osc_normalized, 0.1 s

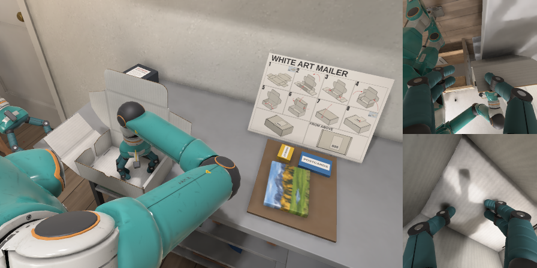R 426 -34 820, 2 4 -100, -62 79 2, 52, tips 0 -35 145, 12 34 147, -12 34 147. L 345 248 887, -1 -75 -66, 97 -16 17, 54, tips 0 36 145, 12 -35 146, -12 -35 147. Base. Camera -47 -401 1503, 71 24 -67, 37 -93 5

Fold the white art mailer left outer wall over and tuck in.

[0.000, 0.000, 0.000, 0.000, 0.000, 0.000, 0.20, 0.000, 0.000, 0.000, 0.000, 0.000, 0.000, 0.000, 0.000, 0.000, 0.018, -0.018, 0.013, -0.026, -0.084, -0.063, 0.13, 0.000, 0.000, 0.000, 0.000, 0.000, 0.000, 0.000, 0.000, 0.000, 0.000, 0.000, 0.000]
